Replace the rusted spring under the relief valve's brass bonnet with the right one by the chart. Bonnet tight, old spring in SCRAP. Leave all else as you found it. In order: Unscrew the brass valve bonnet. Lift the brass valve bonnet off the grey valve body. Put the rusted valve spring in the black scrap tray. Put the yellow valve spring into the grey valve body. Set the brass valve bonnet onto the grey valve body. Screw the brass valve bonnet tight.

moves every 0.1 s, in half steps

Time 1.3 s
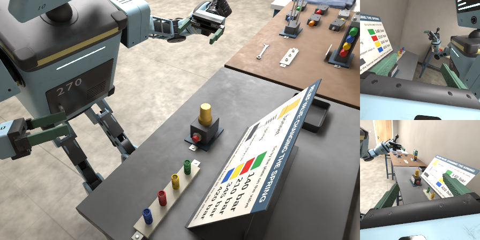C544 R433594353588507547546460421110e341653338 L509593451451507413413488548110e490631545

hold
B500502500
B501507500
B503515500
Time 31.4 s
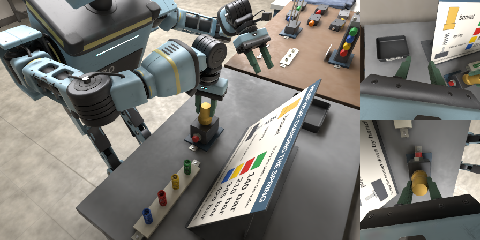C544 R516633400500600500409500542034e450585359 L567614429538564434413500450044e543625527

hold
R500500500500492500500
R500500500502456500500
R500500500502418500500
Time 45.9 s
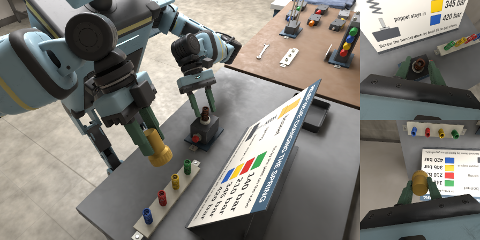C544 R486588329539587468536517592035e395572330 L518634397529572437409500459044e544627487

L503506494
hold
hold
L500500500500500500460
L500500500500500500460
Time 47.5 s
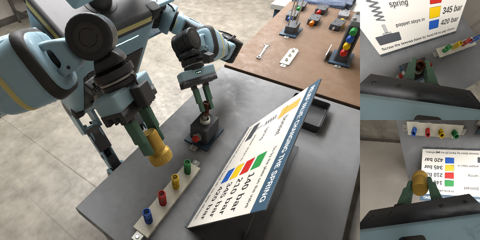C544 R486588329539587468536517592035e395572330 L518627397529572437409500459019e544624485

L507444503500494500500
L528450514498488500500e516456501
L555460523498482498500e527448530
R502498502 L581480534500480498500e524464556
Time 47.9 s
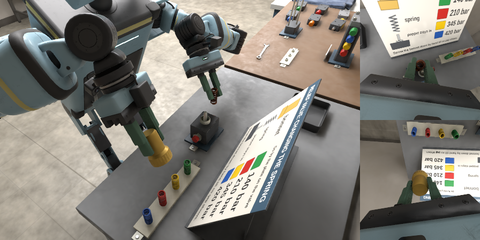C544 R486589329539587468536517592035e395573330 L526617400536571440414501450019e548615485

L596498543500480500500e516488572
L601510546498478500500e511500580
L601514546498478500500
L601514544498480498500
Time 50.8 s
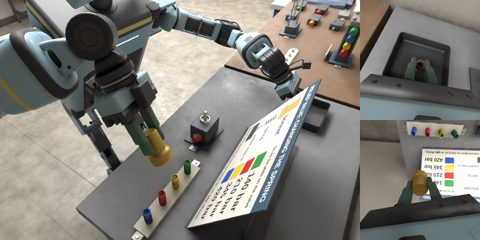C544 R486588329539587468536517592035e395572330 L610651423562569463449500414019e547623514

hold
hold
L500508500502500500521
hold
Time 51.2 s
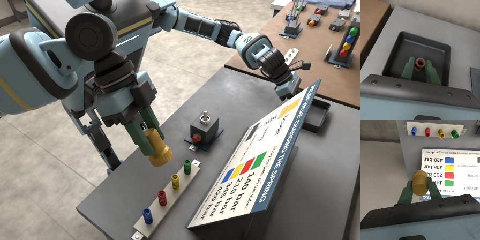C544 R486589329539587468536517592035e395572330 L610652423562569463449501414035e547623514

L500502500
hold
L498496502
L491488506
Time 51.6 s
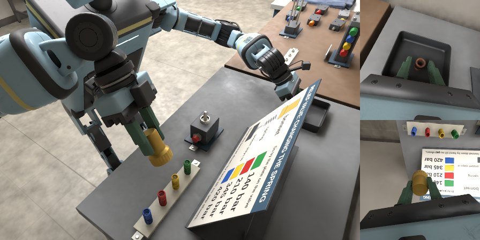C544 R486589329539587468536517592035e395572330 L609651423562569463449501414040e547623514

L482474511
L468456518
L455442520e504474531
L437440508500504502500
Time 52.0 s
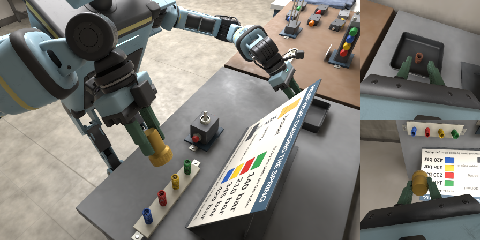C544 R486588329539587468536517592035e395572330 L601641427562569463448501414040e547620519

L424446493500508502500
L415456475500512500500
L407464464500514500500
L404468457502514502500
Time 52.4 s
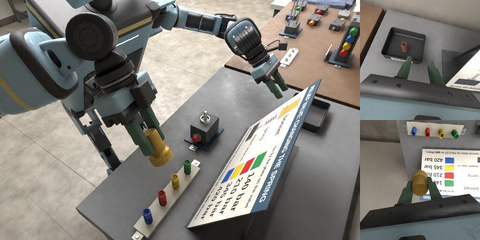C544 R486589329539587468536517592035e395572330 L582632421558569457441500419040e548618518

L405470455502514502500
L405472455502514500500e508496451
L405472455500514500500
L405474453500514502500
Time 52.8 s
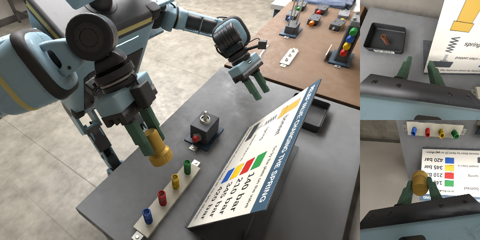C544 R486589329539587468536517592035e395573330 L562626411553570452433500426040e549617508

L404480449502514502500
L404484447502514500500
L406486447500514500500
L407488445500516500500e489492422
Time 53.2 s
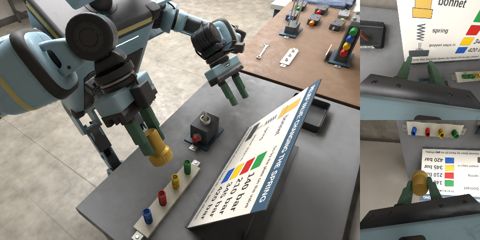C544 R486589329539587468536517592035e396572330 L541623400548570447425501433040e548618492

L407492443500514500500e490472425
L410494442502514500500e486468424
L410496440502514502500e484462426
L410504438502514502500e478472424
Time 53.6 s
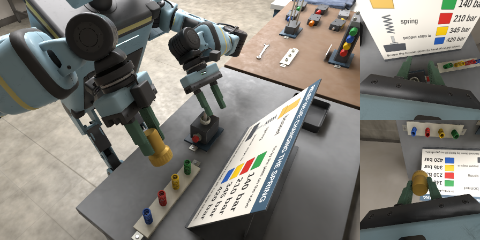C544 R486589329539587468536517592035e395572330 L522622386542571443419501441040e545611475

L413506436500516500500e468488424
L417514435500516500500e461502427
L422520430500516502500
L429534425500516502500
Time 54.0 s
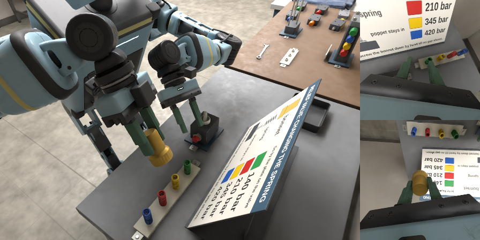C544 R486589329539587468536517592035e396573330 L504626371534572439413500451040e537610459

L439542425500514500500
L447550425500514500500
L453552426500514500500
L466544442500512502500
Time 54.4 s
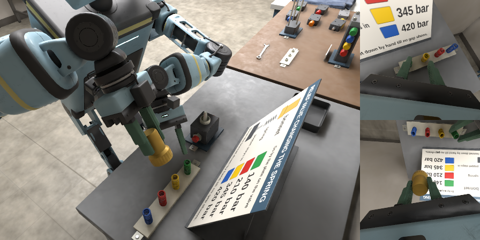C544 R486588329539587468536517592035e396573330 L493637355528572437408501460040e527614448

L479530461498508502500
L491514482
L497504495500502500500
L500500500
hold
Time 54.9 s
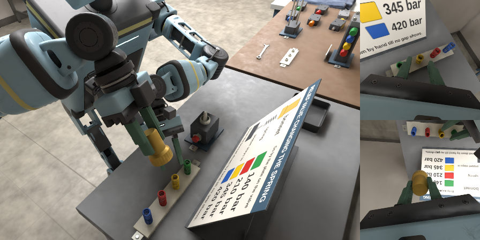C544 R486588329539587468536517592035e396573330 L492639352526572436407500463040e524616445

L500502500
L501506496
L504512491
L505522483
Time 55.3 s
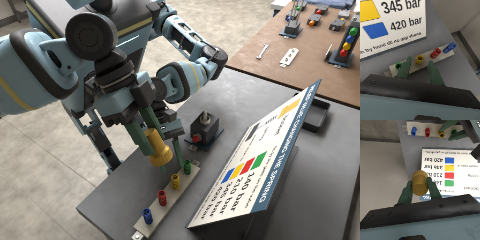C544 R486589329539587468536517592035e395573330 L492641350526572436407500463040e523616445

L506532479
L507536477
L506534479
L505526485
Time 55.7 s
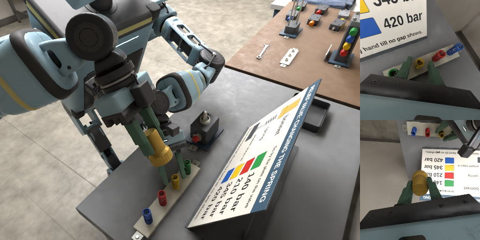C544 R486589329539587468536517592035e396573330 L494649345526572436407500463040e521619444

L504516489
L503508494
hold
hold
hold
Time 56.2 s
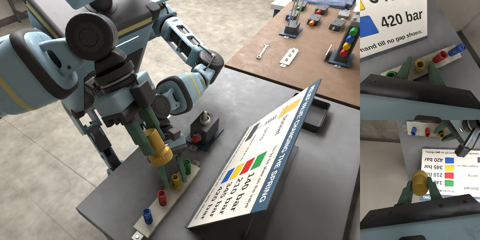C544 R486588329539587468536517592035e396573330 L494650344526572436407500463040e520620444

L500500500500500500460
hold
hold
hold
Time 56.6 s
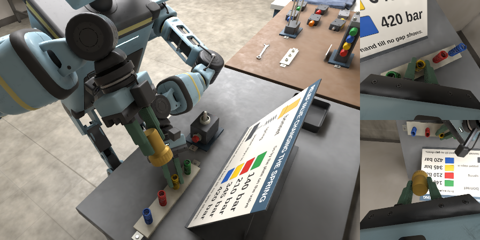C544 R486589329539587468536517592035e395573330 L494650344526572436407500463020e520620444

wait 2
L500496500
L500486500
L500470500
L500452500
